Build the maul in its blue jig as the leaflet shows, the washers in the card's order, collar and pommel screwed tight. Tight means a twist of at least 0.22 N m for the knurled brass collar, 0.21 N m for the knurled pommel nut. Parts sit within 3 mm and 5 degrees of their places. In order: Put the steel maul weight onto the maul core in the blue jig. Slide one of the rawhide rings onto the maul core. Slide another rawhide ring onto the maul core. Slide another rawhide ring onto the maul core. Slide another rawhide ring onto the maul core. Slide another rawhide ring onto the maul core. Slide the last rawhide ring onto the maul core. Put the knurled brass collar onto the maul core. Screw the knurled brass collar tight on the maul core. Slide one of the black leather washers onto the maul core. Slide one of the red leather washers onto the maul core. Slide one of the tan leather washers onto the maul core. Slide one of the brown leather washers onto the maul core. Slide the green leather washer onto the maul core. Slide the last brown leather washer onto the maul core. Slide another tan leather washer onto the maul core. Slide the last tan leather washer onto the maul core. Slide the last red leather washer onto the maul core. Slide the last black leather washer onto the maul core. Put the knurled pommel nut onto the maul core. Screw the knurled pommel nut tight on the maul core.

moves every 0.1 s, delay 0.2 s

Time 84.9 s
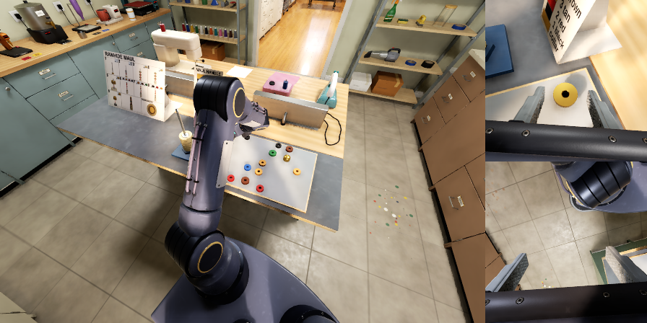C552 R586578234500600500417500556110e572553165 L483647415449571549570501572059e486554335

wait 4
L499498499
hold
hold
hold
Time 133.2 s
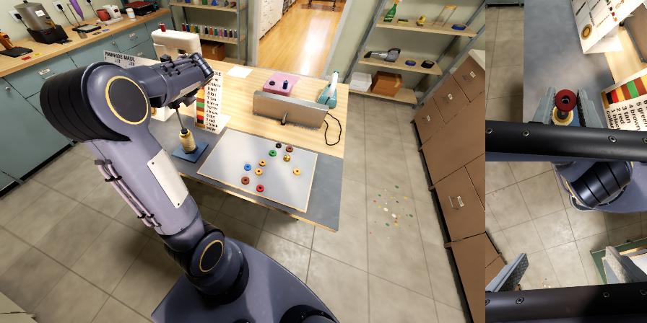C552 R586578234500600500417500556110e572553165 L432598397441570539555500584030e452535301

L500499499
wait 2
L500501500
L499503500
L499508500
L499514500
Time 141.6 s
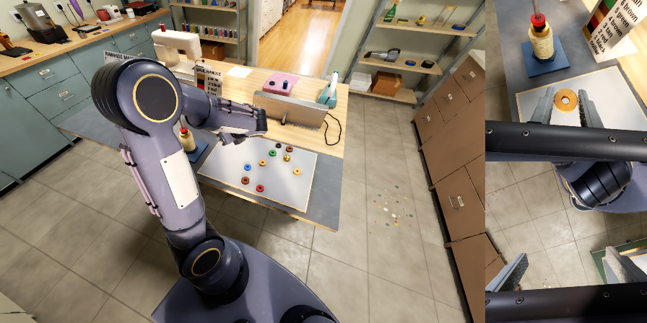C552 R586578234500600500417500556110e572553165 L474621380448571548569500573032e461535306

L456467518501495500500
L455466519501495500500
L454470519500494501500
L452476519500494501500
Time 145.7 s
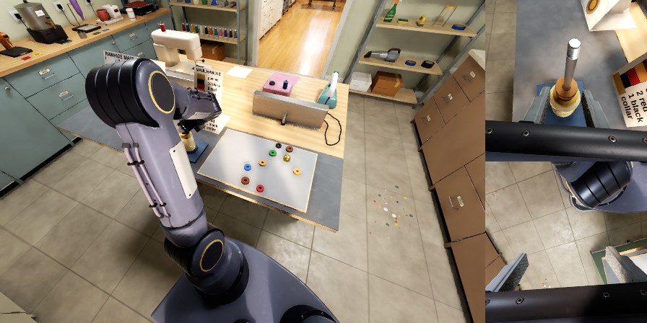C552 R586578234500600500417500556110e572553165 L437625394441571539555500583044e458537310

L541514470500506500500
L542516470500506500500
L541516470500506500500
L541516470499506500500
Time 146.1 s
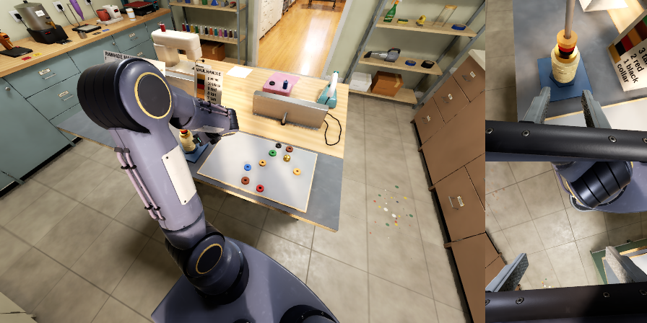C552 R586578234500600500417500556110e572553165 L455629382444570544561500579044e458535307

L541516470499506500500
L540515471499506500500
L541516470500506499504
L541516470500506499500
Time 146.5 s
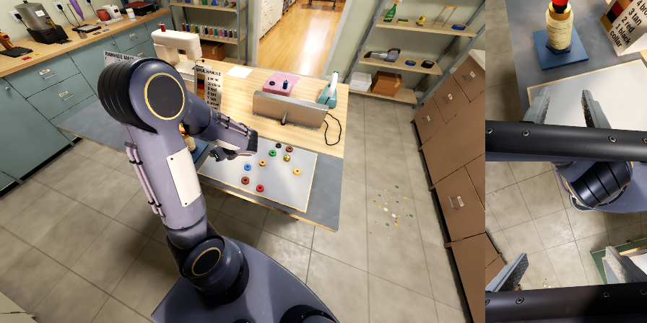C552 R586578234500600500417500556110e572553165 L472636370448570548568501573044e463535308

L542516470500506500500
L542515470499507500500e538504503
L540515471499506500500e538505500
L532513476500505499500
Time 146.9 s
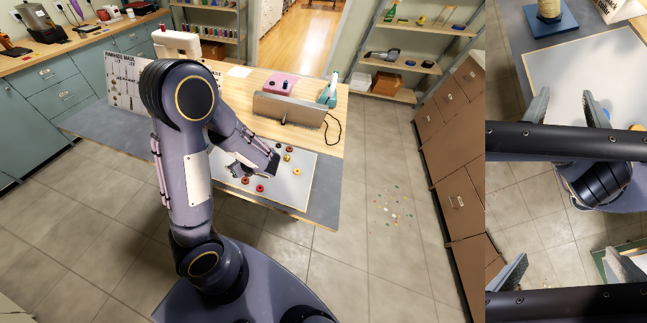C552 R586578234500600500417500556110e572553165 L490643358452570553574500567048e475536311

L524510482500504499500
L513505490
hold
L499500500500500500503
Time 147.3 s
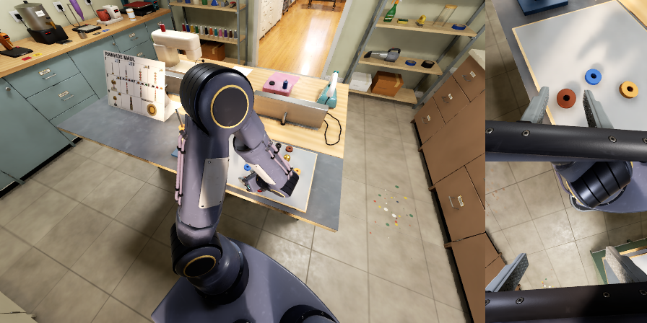C552 R586578234500600500417500556110e572553165 L502647349456570556579500562048e488538311

hold
hold
hold
L500500500500500500494
hold
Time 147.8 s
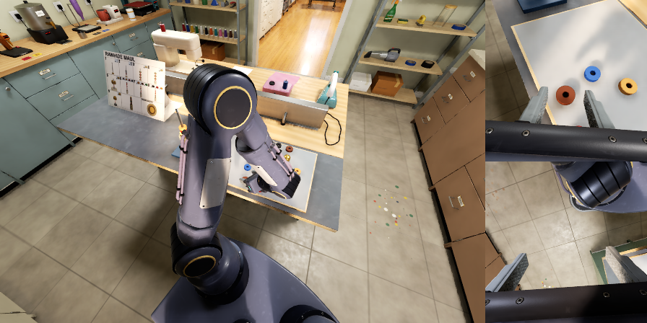C552 R586578234500600500417500556110e572553165 L502648349456570556579500561051e489538311

L499499499
L499499499500500500504
hold
hold
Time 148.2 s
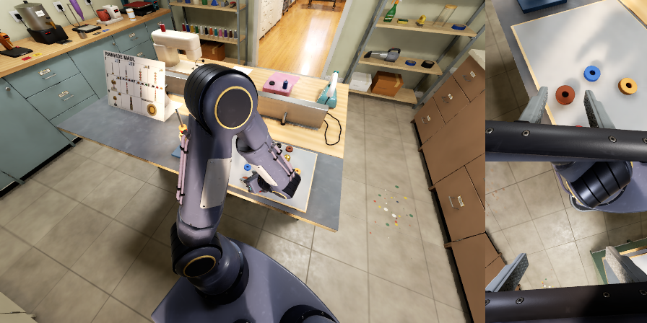C552 R586578234500600500417500556110e572553165 L503648349456570556579500562051e489538311

hold
L499500501
L498500501
hold
hold
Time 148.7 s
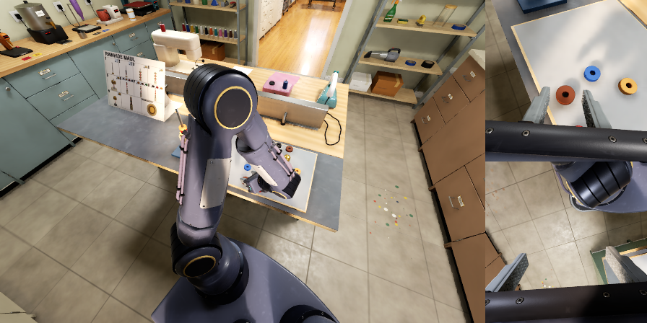C552 R586578234500600500417500556110e572553165 L503648349456570556579500561045e489539311

hold
L495509505500500499504
L491518511500500499496
L491524510
L494524506
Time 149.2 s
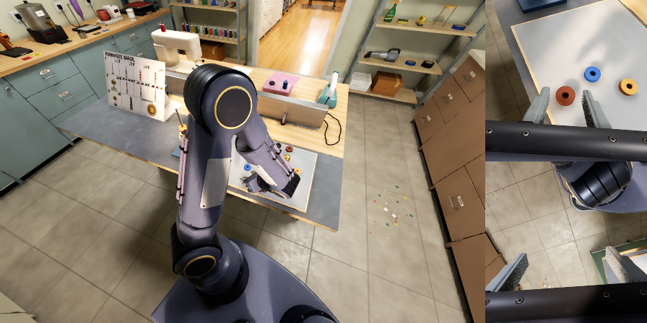C552 R586578234500600500417500556110e572553165 L502649350456571556579500561045e490539312

L497516502
hold
hold
L499499499499501500460
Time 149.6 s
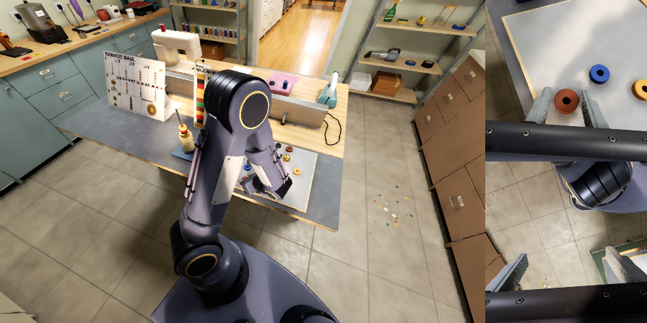C552 R586578234500600500417500556110e572553165 L499658353456571556579500562041e496543317

hold
L499500499500500500500
hold
L500500500
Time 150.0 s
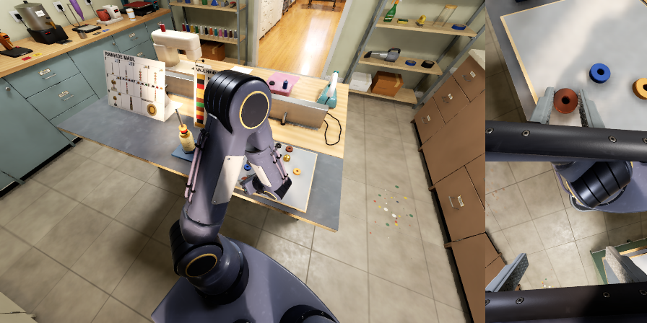C552 R586578234500600500417500556110e572553165 L499658353457571556579500561034e496543317

hold
hold
hold
L498488501
L495475503
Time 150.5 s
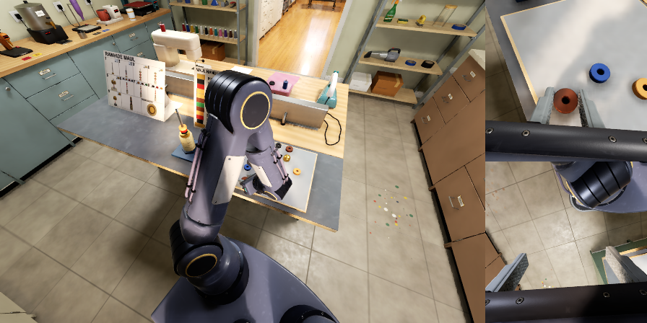C552 R586578234500600500417500556110e572553165 L499658353457571556579500561034e496543317

L484465509500498499500
L473463517500496500500
L465462523500495500500
L462464525500494500500
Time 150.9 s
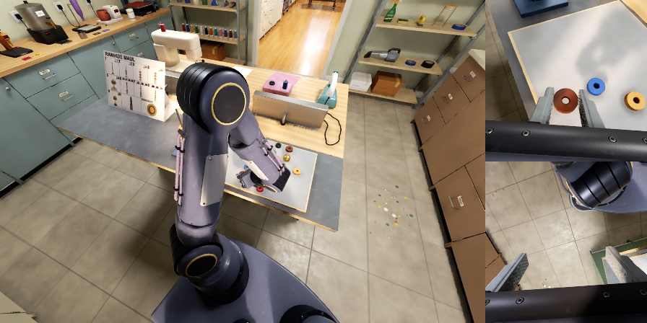C552 R586578234500600500417500556110e572553165 L495648355456571555578500562034e486539313

L462465525501494500500
L463465525501494501500
L463466524501495501500
L463466524500495500500
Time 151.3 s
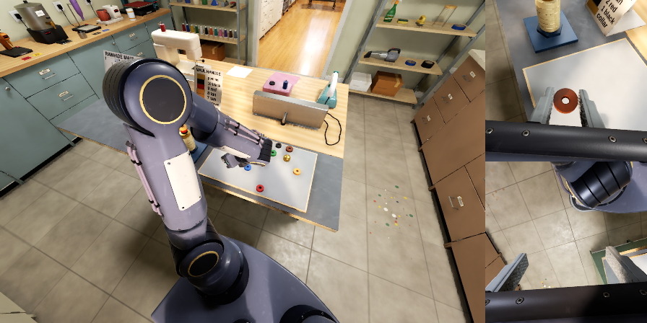C552 R586578234500600500417500556110e572553165 L480633365452571551573500568034e466534306

L463465524500495500500
L463465525500495501500
L463466525501494501500
L464466524501494500500
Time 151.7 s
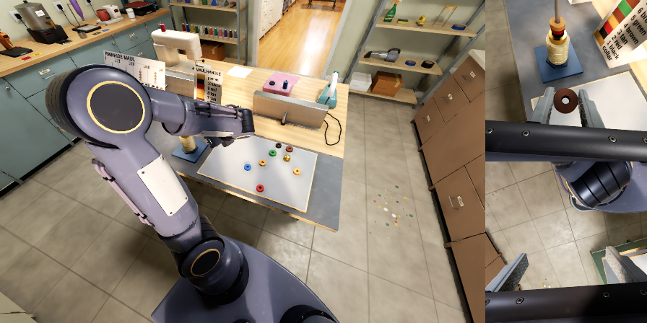C552 R586578234500600500417500556110e572553165 L465619375449572547568500573034e453534299

L464466524501495500500
L462466525500495500500
L460471526500495501500
L460477527500494501500
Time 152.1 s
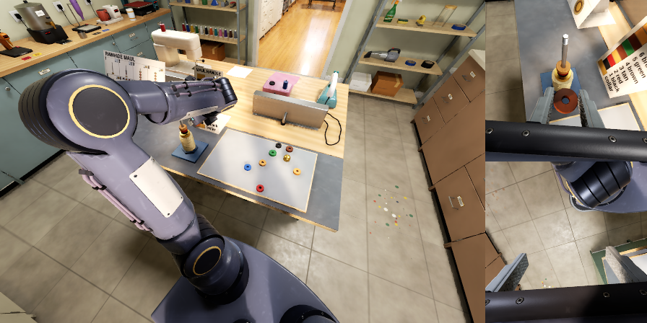C552 R586578234500600500417500556110e572553165 L448603387445571543561500579034e448534296

L465488524501495500500
L473497518501496500500
L485500510
hold
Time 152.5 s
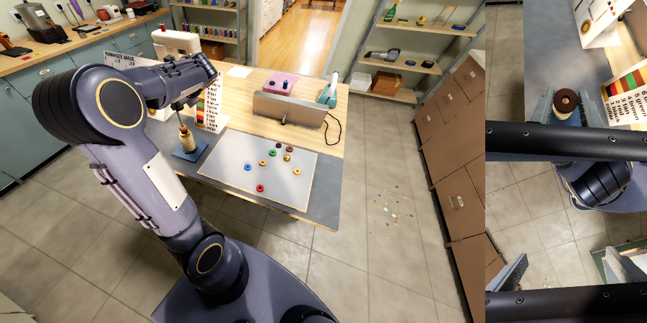C552 R586578234500600500417500556110e572553165 L433597396441571539555500583034e452534300

hold
hold
hold
L500500499
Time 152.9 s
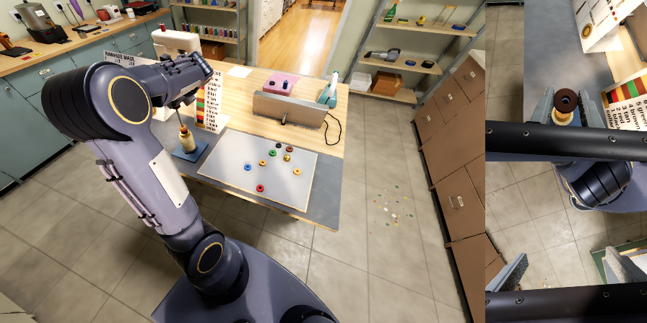C552 R586578234500600500417500556110e572553165 L432597397441571539555500584034e452534301

L501500499
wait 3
L499501499
L499502499
L499507499
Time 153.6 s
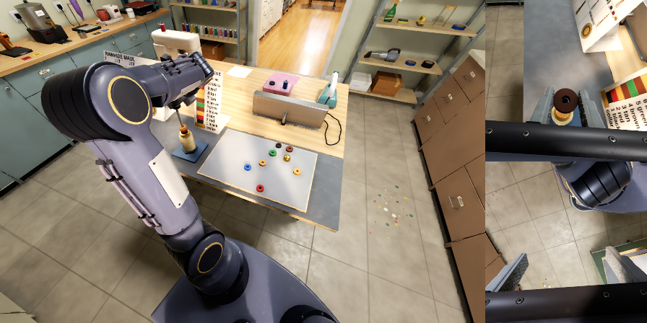C552 R586578234500600500417500556110e572553165 L432597397441571539555500584034e452534301

L499512499
L499521500
L500532499
L500540499
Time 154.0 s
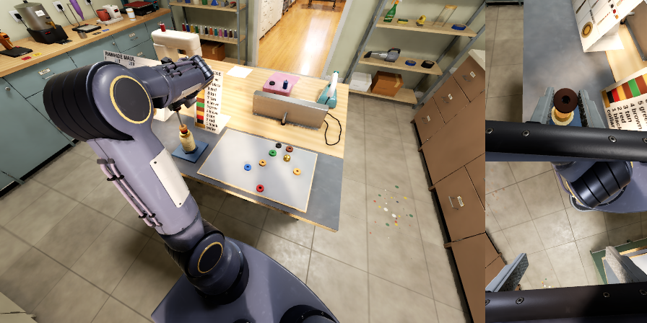C552 R586578234500600500417500556110e572553165 L432601397441571539555500584034e453535302

L500542499
L500535499
L500525498500500500514
L500511498499500499513
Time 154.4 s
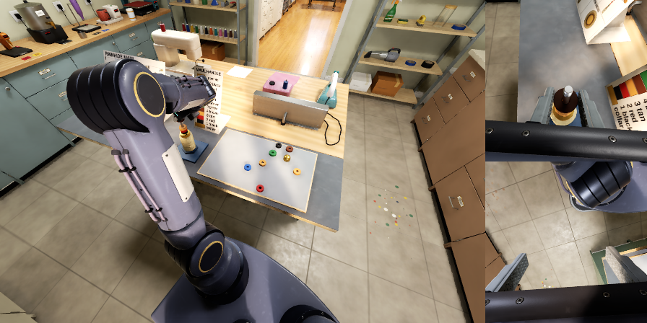C552 R586578234500600500417500556110e572553165 L432615397441571539555500584033e456536307

L500504498
hold
hold
L500499500
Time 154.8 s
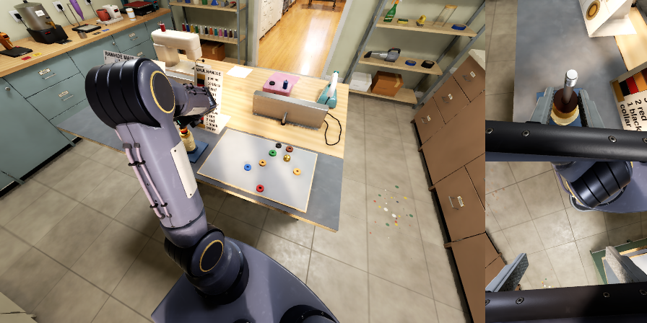C552 R586578234500600500417500556110e572553165 L432622397441571538555500584039e458537310

hold
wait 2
L510499493
L523498486
L537500482501501501500
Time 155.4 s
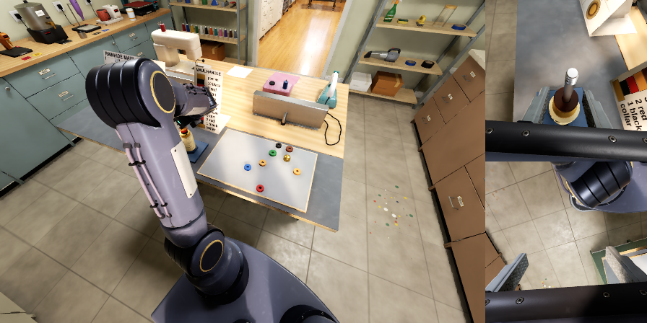C552 R586578234500600500417500556110e572553165 L432622397441571538555500584046e458537310

L546504483501502500500
L551509488500504500500
L553513493499505500500
L554515497499506500500
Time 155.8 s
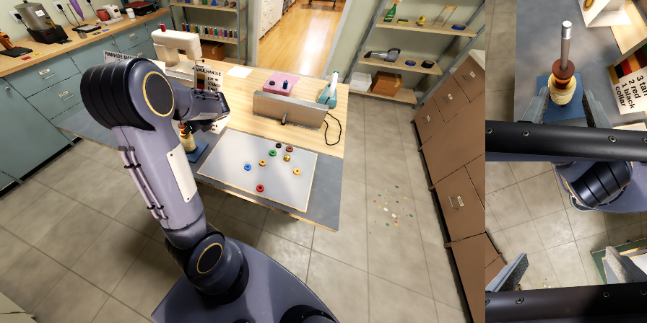C552 R586578234500600500417500556110e572553165 L446622391442571540556500583046e459536308

L555516498500506500500
L556516497500507500500e534505512
L554515497500506500500e535506511
L554515497500506500500
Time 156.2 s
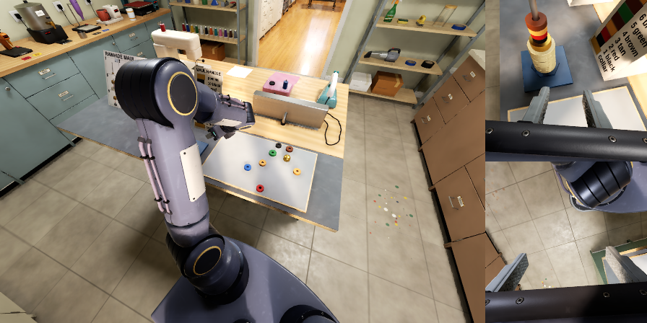C552 R586578234500600500417500556110e572553165 L468628390445571544563500578046e468537313

L554516498500506500500
L555516498500507499500
L556516497500507499500
L554515497500506500500
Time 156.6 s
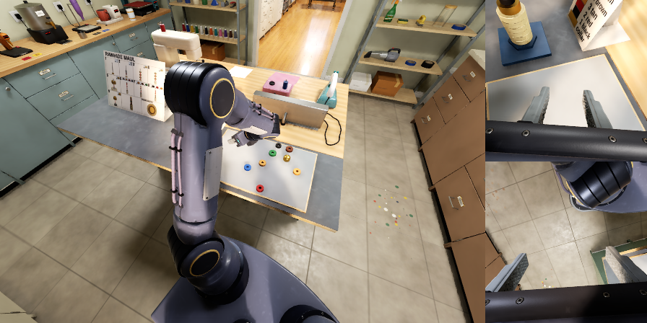C552 R586578234500600500417500556110e572553165 L491635389448570549569501572046e483540318

L553515497500506500500
L555515497500507499500
L553515497500506499500
L545512498500505500500
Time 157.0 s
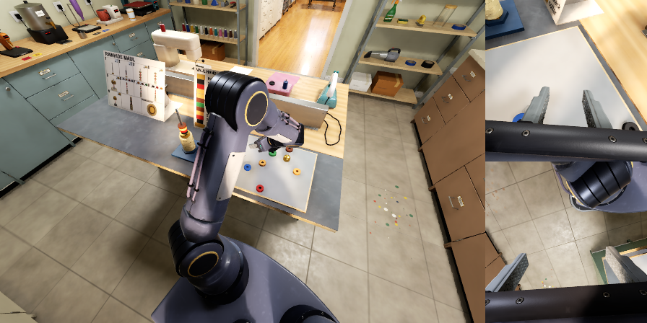C552 R586578234500600500417500556110e572553165 L514642388453571553575501566046e497547321

L534510498501504500500
L518505499
hold
hold
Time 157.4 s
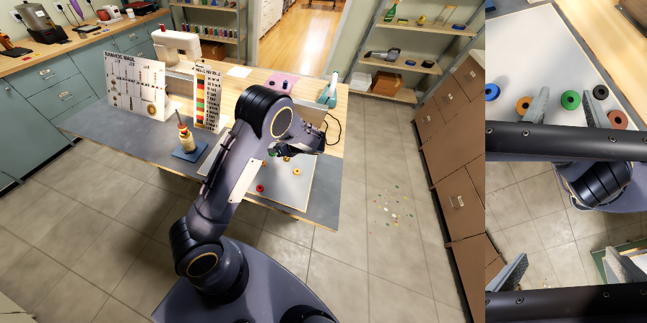C552 R586578234500600500417500556110e571553165 L533647388457571556580501560046e509554322

hold
hold
hold
L498499500
L497499500
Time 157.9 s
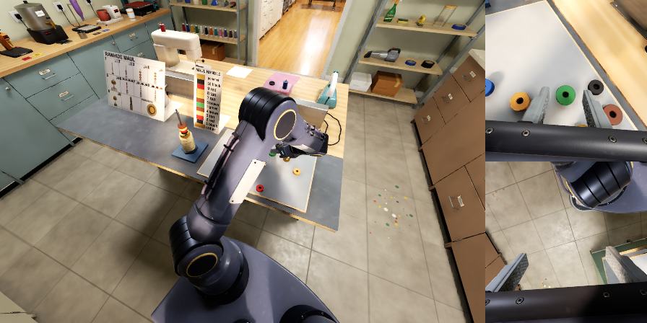C552 R586578234500600500417500556110e572553165 L535648388458570557580500560046e510554322

hold
hold
hold
L497505503500501500500
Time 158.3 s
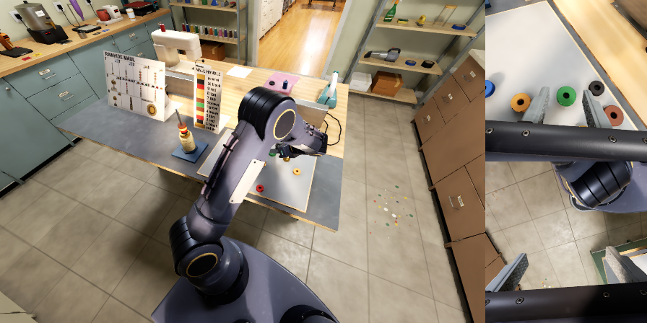C552 R586578234500600500417500556110e572553165 L534648388458570557580500560046e510554322

L494511507
L493517509
L494518508499500499496
L496518505
L497515502
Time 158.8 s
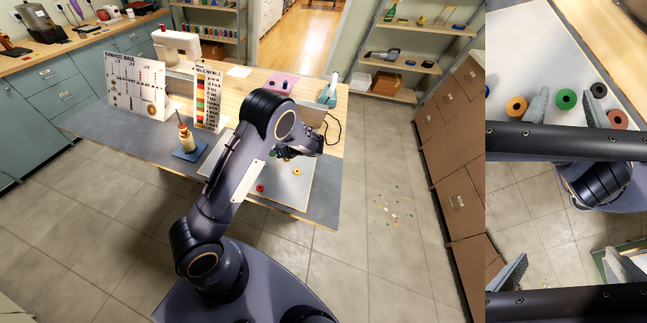C552 R586578234500600500417500556110e572553165 L533652390458570557581500559046e511556324

L498509500500501500506
hold
hold
L500499500500500500460
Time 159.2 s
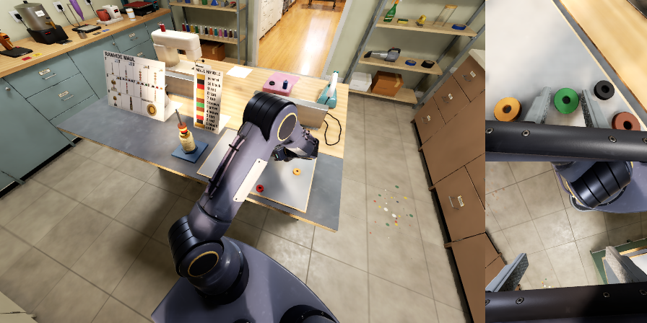C552 R586578234500600500417500556110e572553165 L532658392459571557581500559042e512559326

L500499500500500500460
L499500500500500500460
hold
L499500499500500500490
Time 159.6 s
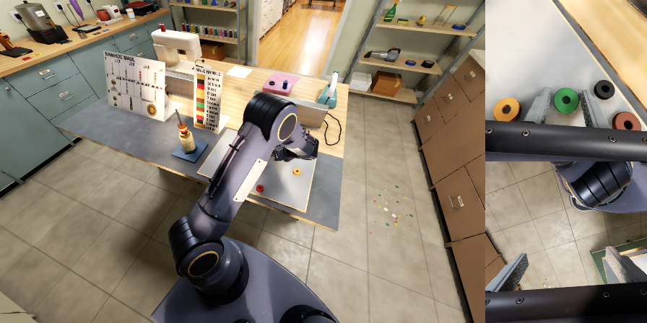C552 R586578234500600500417500556110e572553165 L532658392459571557581500558042e512559326

L499500499500500500490
L499500499500500500490
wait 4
L497487500
L493474500500499500500
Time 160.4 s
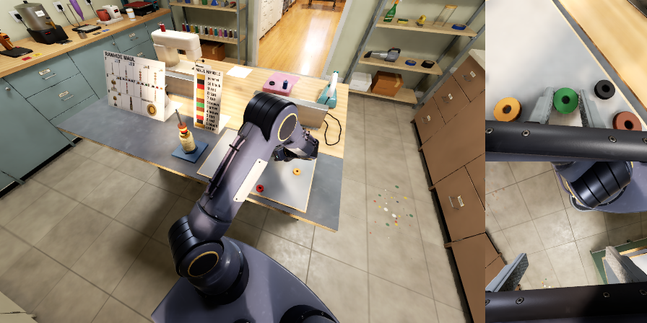C552 R586578234500600500417500556110e572553165 L532658392459571557581501558035e513559326

L478465501501497499500
L463466502500496500500
L452466504500495500500
L450469503500495500500
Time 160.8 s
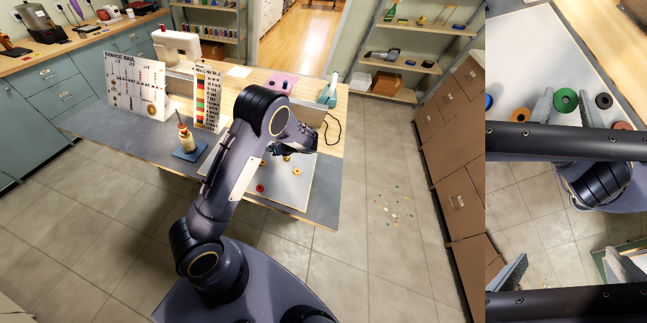C552 R586578234500600500417500556110e571553165 L526648392458571556580500560035e507554325

L450470503500495500500
L450470503500494500500
L449469503500494500500
L450469502500495500500
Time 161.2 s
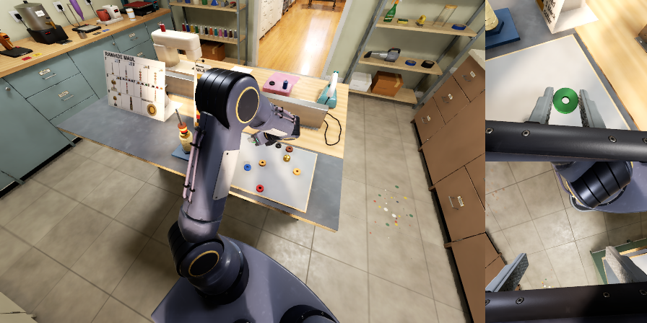C552 R586578234500600500417500556110e572553165 L506635393454571553576500566035e492544321

L449468503500494501500
L450469503500494501500
L450470503500495500500
L449470503500495500500
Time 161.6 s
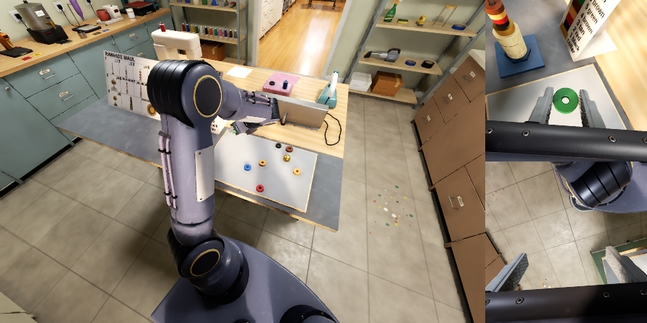C552 R586578234500600500417500556110e572553165 L483621395449571549569500572035e473537313

L451470503501495500500
L451469503501494500500
L450469502500494500500
L449470502500495501500
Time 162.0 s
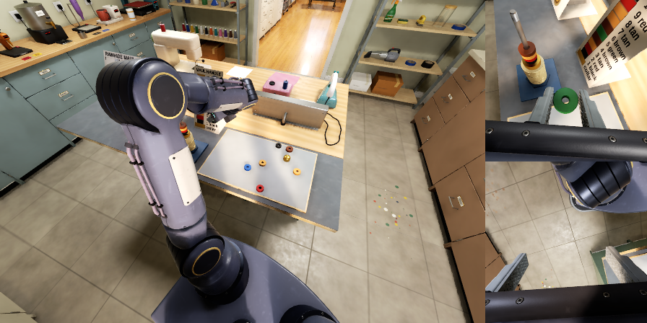C552 R586578234500600500417500556110e572553165 L465610396447571546565500576035e463535308

L449475503500495501500
L449480503500494500500
L455490502500495500500
L465497502500496500500
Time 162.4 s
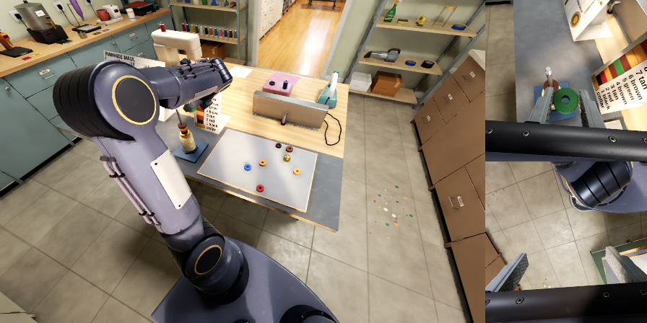C552 R586578234500600500417500556110e572553165 L444599397443571541558500581035e454534302

L481500501
L493500500
hold
hold
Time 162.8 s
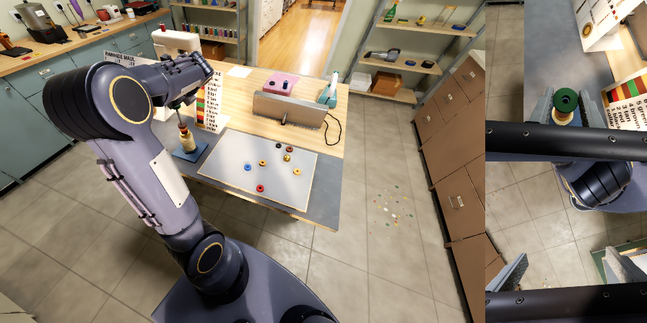C552 R586578234500600500417500556110e572553165 L432598397441571538555500584035e453534301

hold
hold
hold
L501500499
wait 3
L500500500
